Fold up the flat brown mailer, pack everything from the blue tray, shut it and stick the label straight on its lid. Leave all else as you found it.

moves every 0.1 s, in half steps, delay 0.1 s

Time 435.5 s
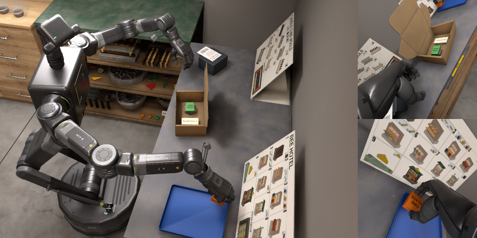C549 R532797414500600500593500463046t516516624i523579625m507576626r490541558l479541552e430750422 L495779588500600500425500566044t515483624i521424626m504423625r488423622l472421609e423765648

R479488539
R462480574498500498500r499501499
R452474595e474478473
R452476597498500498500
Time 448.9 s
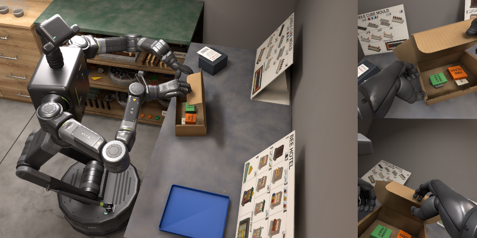C549 R499763524561573530577436499021t515527624i524566625m505562623r490540565l479539560e437754432 L500790558506590457400502491044t515483625i521424626m504423625r488423622l472421609e430780636

R509440475504496554500m501504502 L496496501
R505436448510496543500m501506501 L496472511t497502501i500503500m500503500r500503500l500504500
R511450419517498530500 L499444530498500500500t502492501i500505500m500505500r500505500l500506500
R516472401517500519500m500503501 L501428551494496501500t504487500i500505500r500505500l500506500
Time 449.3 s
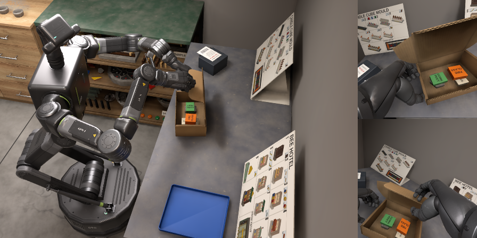C549 R500751519528590534596470499026t515526624i524568625m506565625r490540565l478539560e436741432 L500789559505591458400502492049t510488624i521424626m504424625r488424622l472422609e430778636

R526498391516502513500e454518439 L503426564493496503500t503494500i500505500m500505500r500505500l500505500
R532514392517504507500 L504426566491496502500t502498500i500501500m500501500
R538532401518510503500 L509428563491496502500t502493499i500505499m500502500
R542546416520516500500 L515432554490494500500t501498500i500502500m500502500r500501500
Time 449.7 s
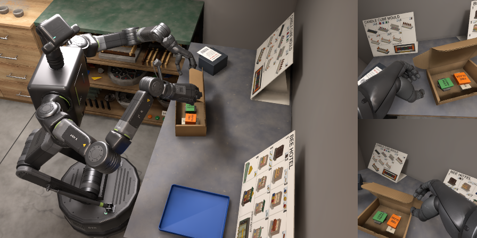C549 R505749497519587545598481495027t515526624i524568625m506568626r490540565l478539560e427744420 L501774571505588453401500489033t514478625i521430626m504430625r488430622l472429609e428772641

R543558445523524498500 L532450524490492490500t501494499i500504500e504484503
R538564472523526498500 L548470493488488477500t501488497i500506499m500504499e510502492
R523542494514518499500 L556486470489486472500t500501500i500499500m500501500
R508516499 L555492465489488474500
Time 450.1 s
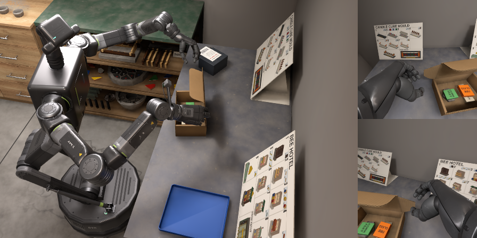C549 R514760485527580554596483478027t515526624i524568625m506568626r490540565l478539560e422753415 L508763576514584447402505483022t516471623i521435625m504432625r488431622l472429609e429768642

L533496478493492482500m500499501
hold
hold
hold
